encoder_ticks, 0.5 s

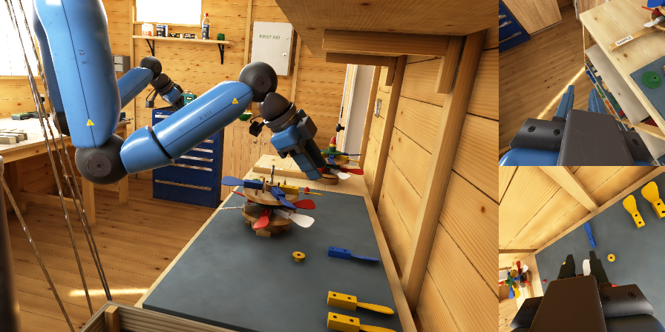R joints 20 0 126 0 -86 44, 513 -373 243, 61 -22 -76, -74 -50 -45, 30. L joints 20 -2 129 0 -84 -15, 503 370 255, 64 23 -73, 15 -97 -18, 30. Torso joints 836. Base. Camera 16 -865 432, 53 80 -27, 84 -53 8
2278,2050,3478,2053,1074,2546,30,2278,2026,3518,2051,1087,1874,30,836,0,0,2048

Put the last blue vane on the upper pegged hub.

2268,2206,3197,2046,1002,2443,30,2278,2025,3518,2052,1087,1873,30,836,0,0,2048
